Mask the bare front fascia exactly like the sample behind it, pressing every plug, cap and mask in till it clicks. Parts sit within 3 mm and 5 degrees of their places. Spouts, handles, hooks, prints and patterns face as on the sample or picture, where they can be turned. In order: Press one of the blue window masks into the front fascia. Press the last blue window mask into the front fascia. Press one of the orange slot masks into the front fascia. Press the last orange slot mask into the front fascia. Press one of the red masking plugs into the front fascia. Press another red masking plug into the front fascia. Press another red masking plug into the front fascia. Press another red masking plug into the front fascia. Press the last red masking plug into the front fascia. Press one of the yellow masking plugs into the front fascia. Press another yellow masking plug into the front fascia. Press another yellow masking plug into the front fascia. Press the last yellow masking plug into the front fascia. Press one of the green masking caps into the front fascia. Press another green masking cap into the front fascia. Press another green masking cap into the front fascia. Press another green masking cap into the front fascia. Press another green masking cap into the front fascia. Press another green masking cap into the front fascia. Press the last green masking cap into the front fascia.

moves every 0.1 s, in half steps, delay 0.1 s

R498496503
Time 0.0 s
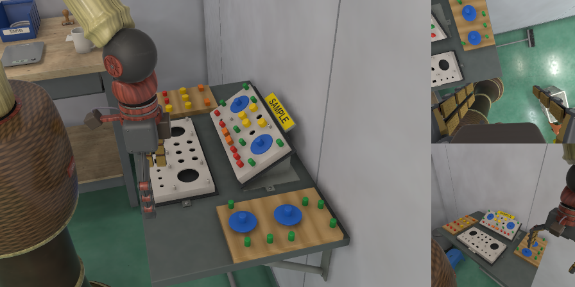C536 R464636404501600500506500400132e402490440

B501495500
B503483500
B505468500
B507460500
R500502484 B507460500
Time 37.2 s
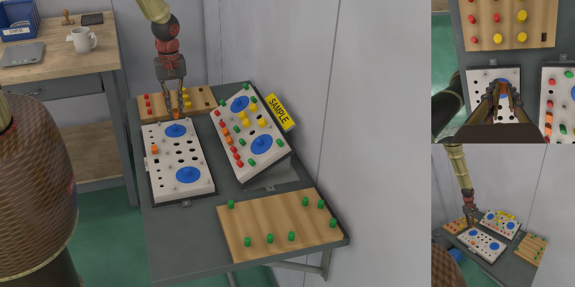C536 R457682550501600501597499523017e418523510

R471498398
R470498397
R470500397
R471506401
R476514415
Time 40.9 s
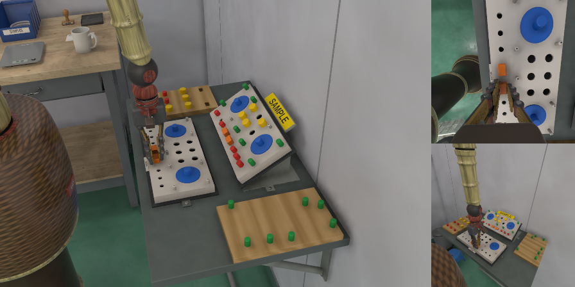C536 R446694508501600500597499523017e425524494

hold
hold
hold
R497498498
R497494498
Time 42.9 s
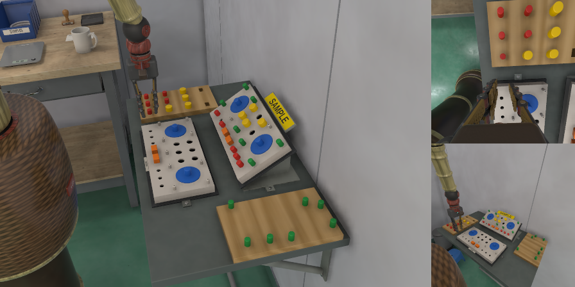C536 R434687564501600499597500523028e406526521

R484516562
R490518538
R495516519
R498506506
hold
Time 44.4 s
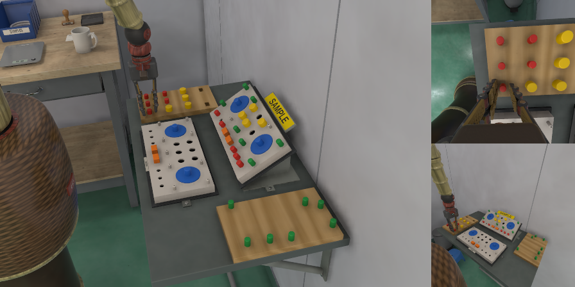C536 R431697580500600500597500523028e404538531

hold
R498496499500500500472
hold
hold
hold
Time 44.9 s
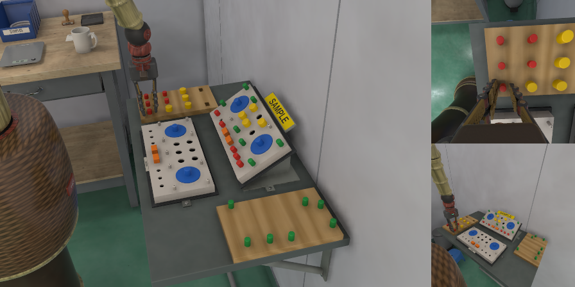C536 R431697580500600500597500523028e404538532

hold
hold
hold
hold
hold
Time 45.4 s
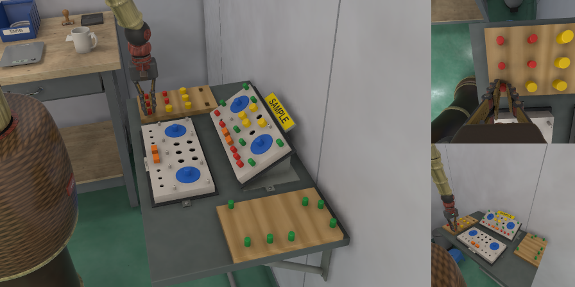C536 R431697580500600500597500523015e404538532

hold
R497494498
R497480498
R499466494
R502454481
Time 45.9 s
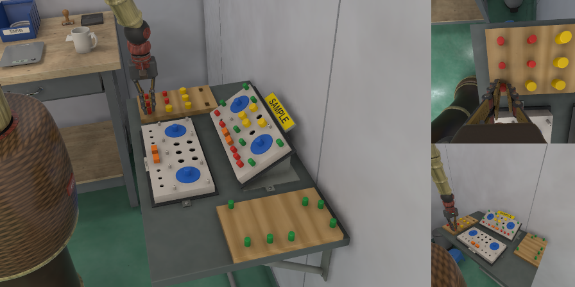C536 R431695580500600500597500523014e404537531

R504450462
R507456439
R511470419
R512486407
R514496409
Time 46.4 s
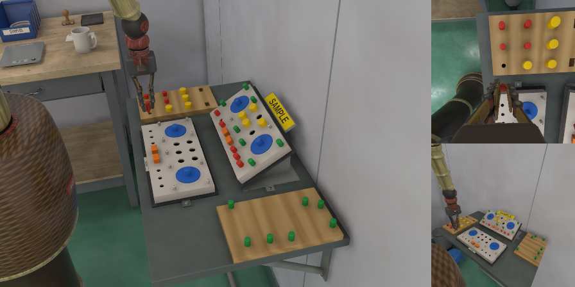C536 R434685565500600501597500523014e404525522

R511508419
R508514435
R504518457
R501516476
R499508489
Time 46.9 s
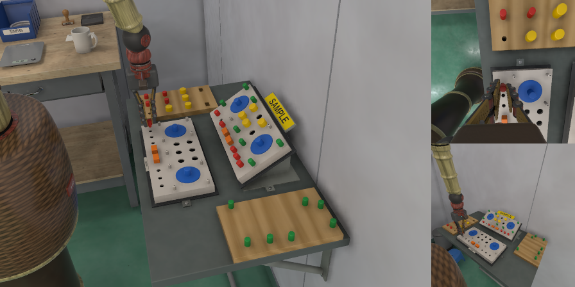C536 R436689548500600500597500523014e409523515

R498500496
hold
hold
R497500498
R498506499
R498512499
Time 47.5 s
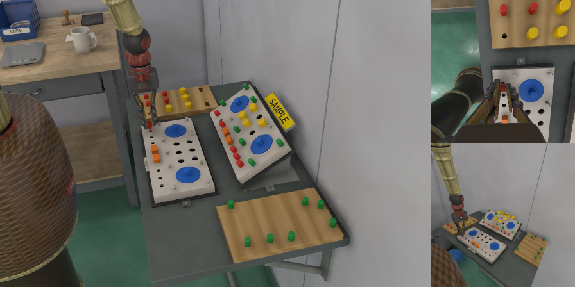C536 R436690547500600500597500523014e410525515

R498516499
R497524498
R497528498
R497524498
hold
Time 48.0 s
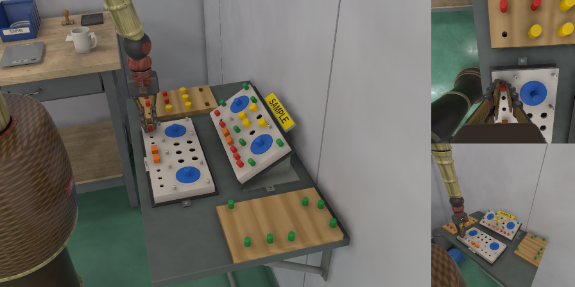C536 R436694548500600500597500522014e411528517

R497506498
R497498498
R497496498
hold
hold
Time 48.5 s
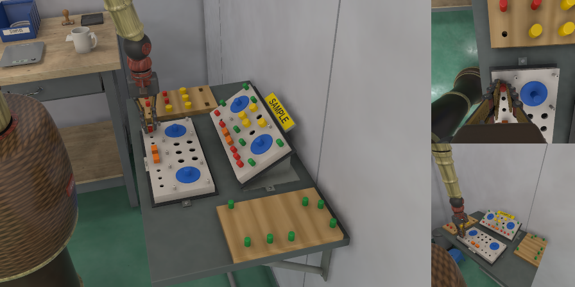C536 R436694548500600500597500522014e411528516

R497494498500500500513
hold
hold
hold
R498496499
hold
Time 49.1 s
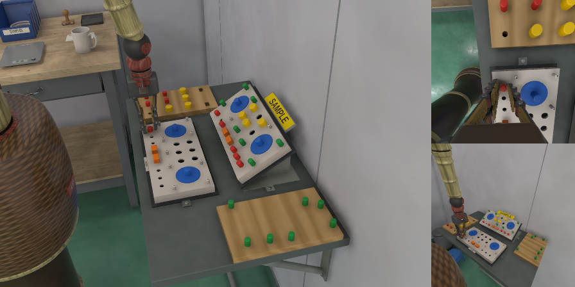C536 R436694548500600500597500522025e411528516

R501488498
R498472499
R496462512
R491462531
R487468556
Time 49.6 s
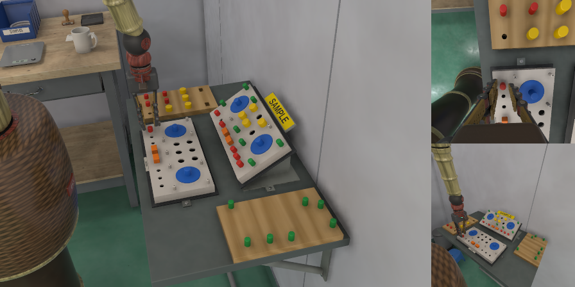C536 R436690549500600500597500522027e410524515

R484478579
R484486592
R481494595
R481498595
R480504593
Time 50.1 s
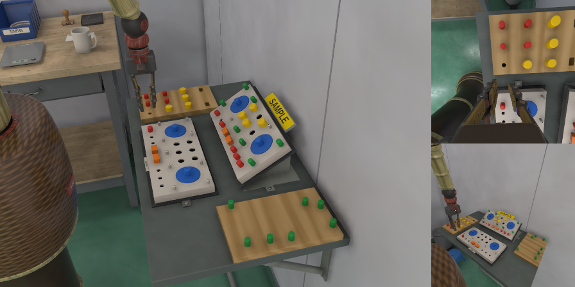C536 R432685570500600499597500522027e403526524

R481512585
R484518569
R488522547
R493520528
R497514510
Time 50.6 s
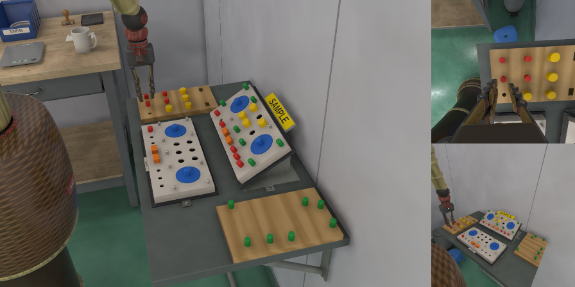C536 R428689591500600499597500522027e400536534

R499504502
hold
hold
R497512498
R497526498
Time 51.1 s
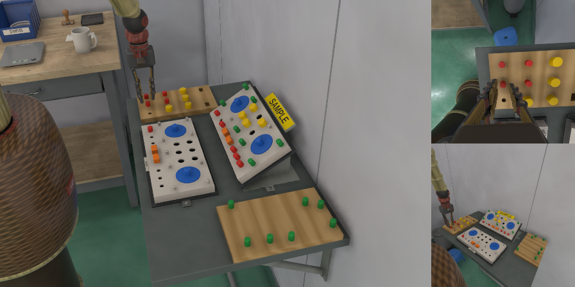C536 R428692593500600500597500522027e400539536

R498524496
R498512499
hold
hold
hold
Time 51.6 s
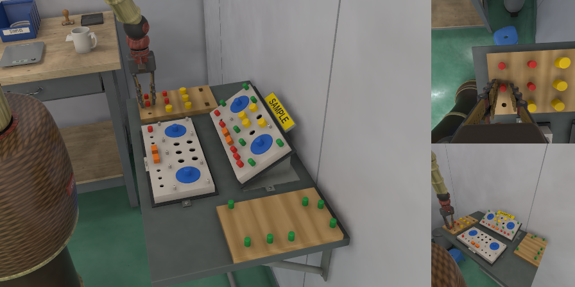C536 R428697593500600500597500522027e400543537

R498496496500500500473
hold
hold
hold
hold
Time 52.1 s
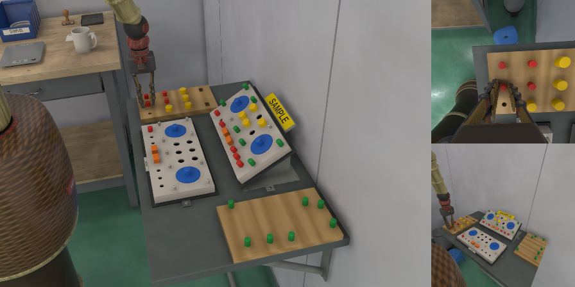C536 R428697593500600500597500522024e401543537

hold
hold
hold
R498494499
R498478496
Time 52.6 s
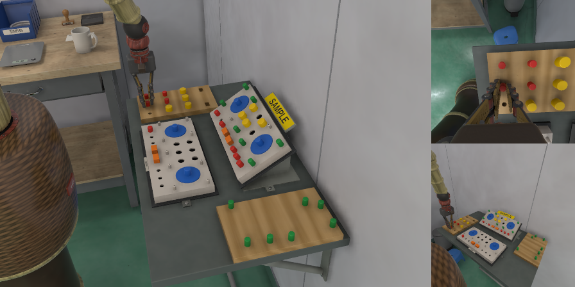C536 R428697593500600500597500522014e401542537

R499462492
R504452472
R508452448
R514460422
R517470404
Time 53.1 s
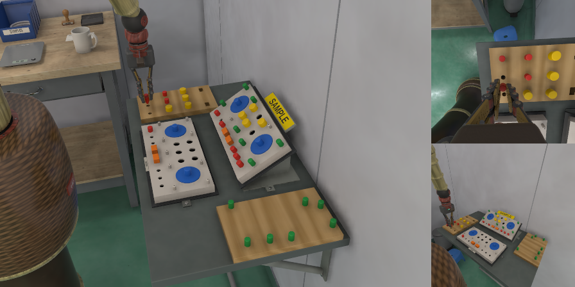C536 R429688587500600500597500522014e400534532

R518482394
R520488394
R520494391
R520496391
R519500390
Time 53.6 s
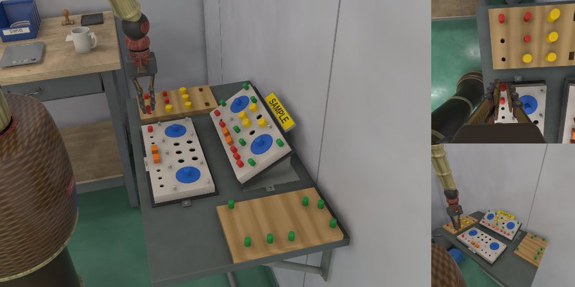C536 R434684563500600500597500522014e406523518

R519504392
R518508407500500500500
R513514426
R509518451
R502520471
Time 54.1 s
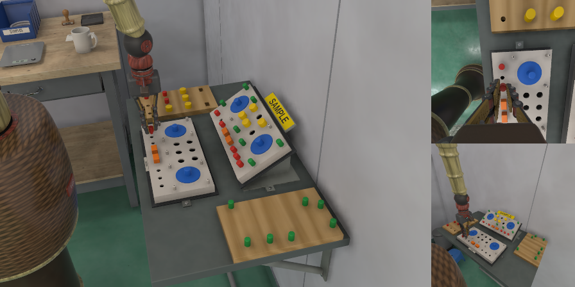C536 R440686536500600501597500522014e413520506

R500510487
R498500496
hold
hold
R500502497
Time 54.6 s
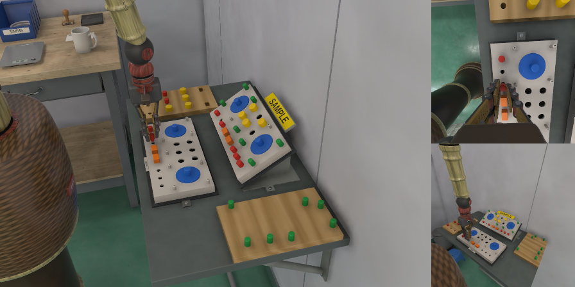C536 R441690530500600500597500522014e415522506

R500506497
R500512497
R498516499
R497524498
R497528498
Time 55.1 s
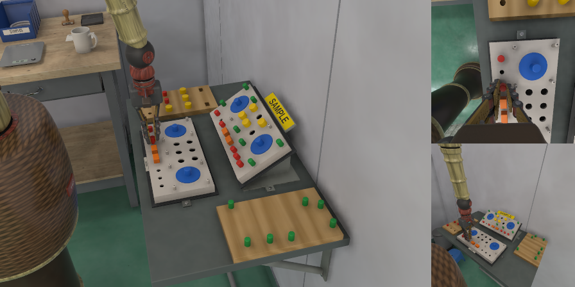C536 R441693530500600500597500522014e417524506

R497526498
R497518498
R497506498
R497496498
hold
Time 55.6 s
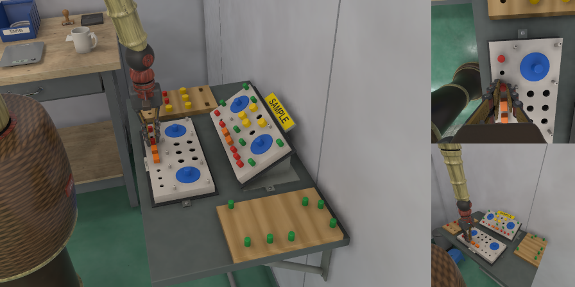C536 R441694530500600500597500522014e417526507

R497494498
hold
hold
R497494498500500500513
hold
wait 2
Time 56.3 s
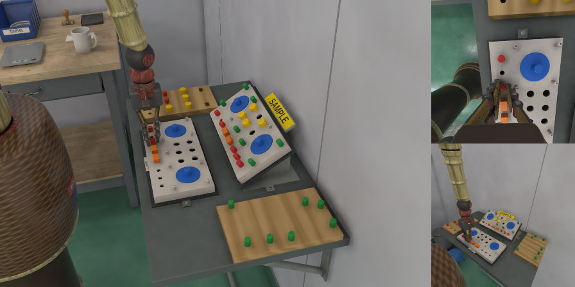C536 R441694530500600500597500522014e417526507

hold
hold
hold
hold
R500490497
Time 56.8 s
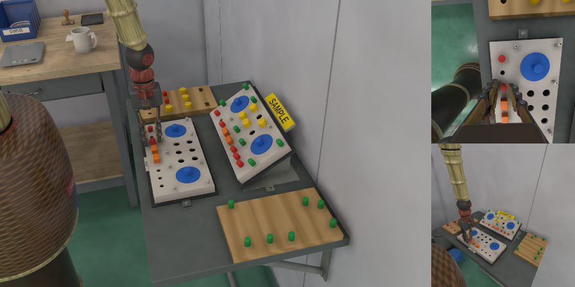C536 R440694530500600500597500522027e417525507

R498474499
R500462510
R501460531
R502466558
R505476581
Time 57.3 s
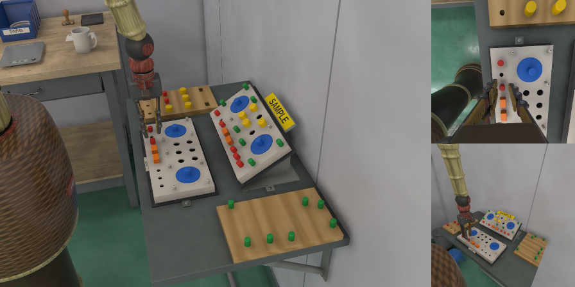C536 R441687535500600500597500522027e414521506

R505488591
R505494596
R504496595
R504494595
R505494596
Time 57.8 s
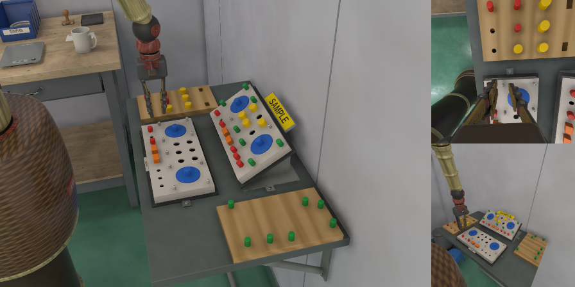C536 R443685561500600499597500522027e410525517

R505496596
R505500596
R505506596
R504514585
R501518570
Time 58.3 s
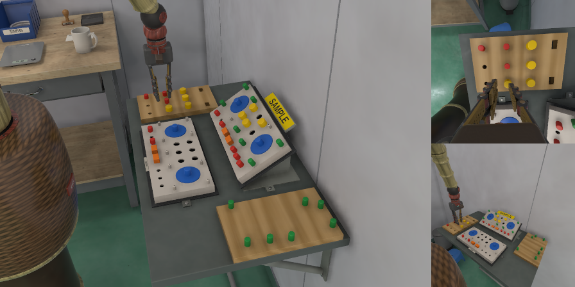C536 R445686587500600499597501522027e409535529

R501520547
R500520526
R500514510
R499504502
hold
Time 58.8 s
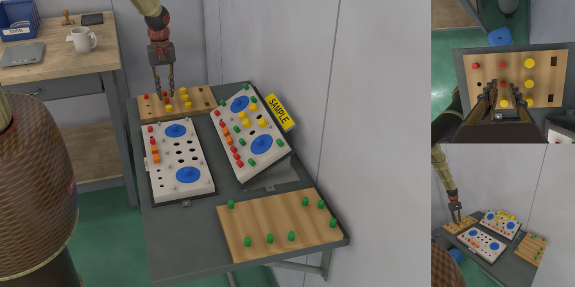C536 R445692597500600500597500522027e409545535

hold
hold
R498512499
R498524499
R498524496
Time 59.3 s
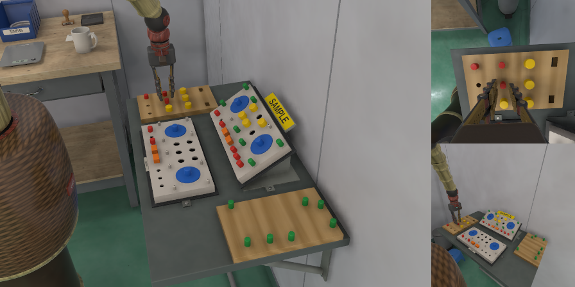C536 R445694597500600500597500522027e409546536

R498510499
hold
hold
hold
R500496497500500500473
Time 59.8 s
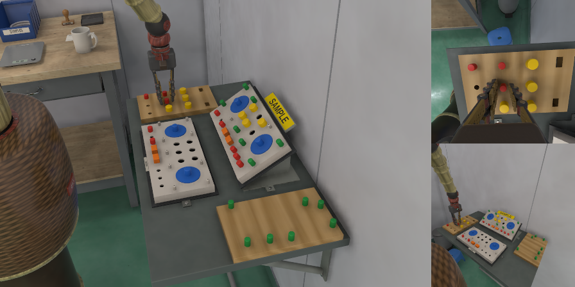C536 R445697597500600500597500522027e409548536

R500498497
hold
hold
hold
hold
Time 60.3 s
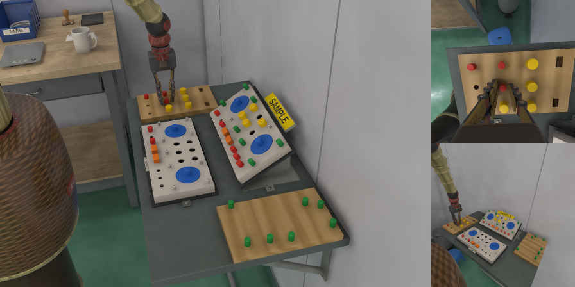C536 R445697597500600500597500522023e409549536

hold
hold
hold
hold
R497492498
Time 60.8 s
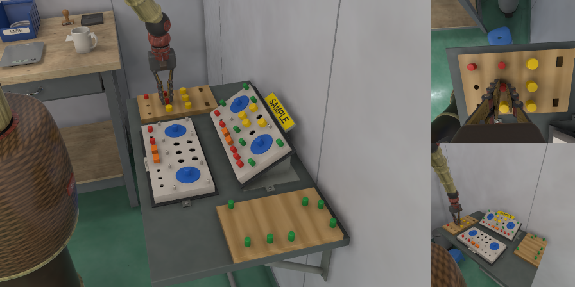C536 R445697597500600500597500522014e409549536

R497478498
R498464493
R499454476
R499450456
R501454432
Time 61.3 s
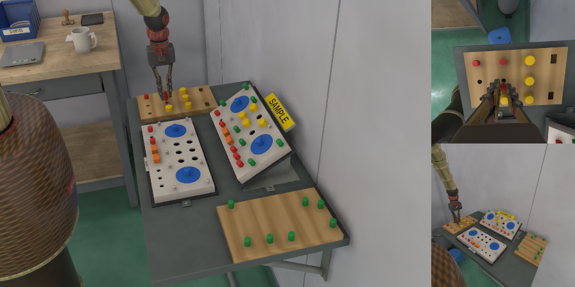C536 R445690594500600500597500522014e409543534

R503462413
R503476400
R502484397
R501492396
R502494397
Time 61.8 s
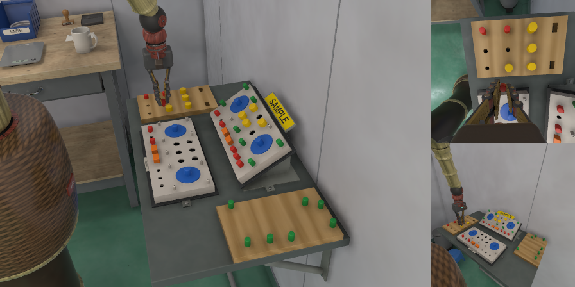C536 R446683569500600501598500522014e410528522

R502496397
R502496397
R501496396
R501496396
R502498394
